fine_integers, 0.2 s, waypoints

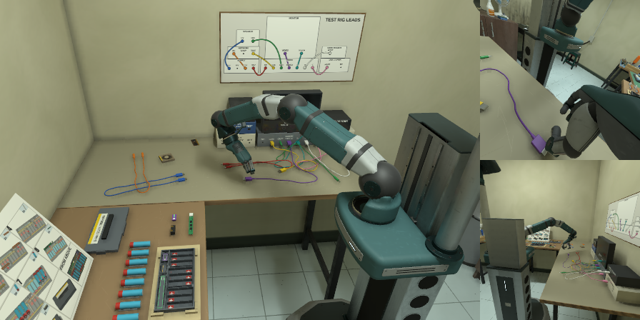R 382 -400 886, -30 -13 -94, -31 95 -3, 16, tips 17 25 106, 17 69 108, 6 44 74. Base. Camera 560 764 1633, -10 -85 -51, -99 11 2
38187,-40030,88579,4272,-27808,1172,1641,1689,2492,10628,1711,6910,10786,634,4356,7395,0,0,0

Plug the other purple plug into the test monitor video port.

37654,-39369,87979,4310,-27382,466,1657,1699,2525,10667,1713,6841,10814,635,4357,7405,65,0,-1
